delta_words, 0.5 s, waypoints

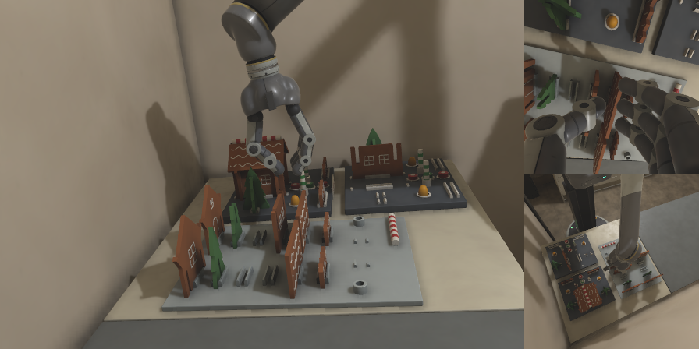R 9 292 970, 12 99 1, 99 -12 1, 13, tips 0 -20 176, 30 17 178, 0 17 178, -30 16 178. Base. Camera 446, -4 30 95, 99 13 0

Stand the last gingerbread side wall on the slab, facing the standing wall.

R left 31 down 30 near 40 cw 10 tipright 1 close 1t500500500i500499499m500500500r500500500 B500500500
